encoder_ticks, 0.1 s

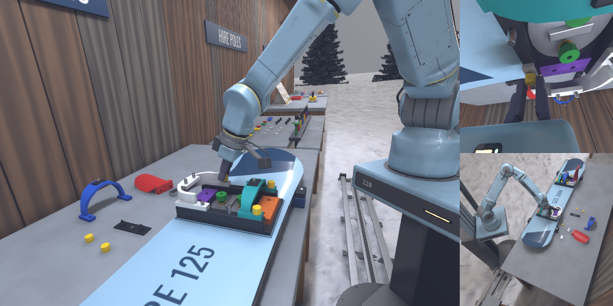R joints -23 44 -42 110 42 25 -15, 596 -96 103, 29 -23 -93, 63 78 0, 15. Torso joints 568. Base. Camera 715 425 325, -25 -92 -30, -96 28 -7
1783,2552,1573,3299,2524,2329,1875,15,568,0,0,2048

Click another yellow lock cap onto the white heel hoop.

1787,2555,1581,3301,2530,2322,1873,9,568,0,0,2048
